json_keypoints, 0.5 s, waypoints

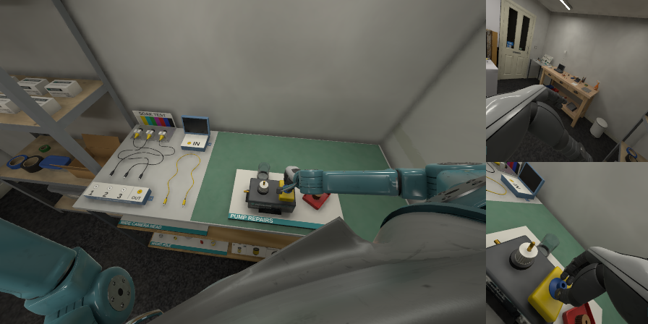R 352 -367 946, 0 0 -100, 89 -45 0, 19, tips 15 30 125, 21 64 125, 4 63 126. L 409 408 1358, 79 38 -48, 43 -90 0, 96, tips 15 12 123, 21 -106 124, 4 -106 125. Base. Head -26 51. Camera 87 -34 1573, 57 -28 -78, -44 -90 0
{"right": {"points": [352.1, -366.8, 1066.2, 334.8, -358.6, 946.1, 369.3, -376.1, 946.2], "thumb": [15.2, 30.1, 124.6], "index": [21.1, 64.0, 125.3], "middle": [3.8, 63.5, 125.6]}, "left": {"points": [314.0, 363.5, 1415.7, 433.8, 356.1, 1357.7, 383.8, 460.8, 1357.4], "thumb": [15.1, 12.0, 123.1], "index": [21.2, -105.6, 124.3], "middle": [4.1, -106.2, 125.3]}, "base": [0.0, 0.0, 0.000], "head": [-0.455, 0.887]}

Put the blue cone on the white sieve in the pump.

{"right": {"points": [352.3, -368.0, 1063.0, 343.0, -362.9, 943.0, 360.8, -372.0, 942.9], "thumb": [15.3, 37.6, 123.1], "index": [21.2, 57.9, 124.2], "middle": [4.2, 57.4, 124.6]}, "left": {"points": [313.6, 363.2, 1415.5, 433.4, 355.9, 1357.5, 383.5, 460.6, 1357.2]}}
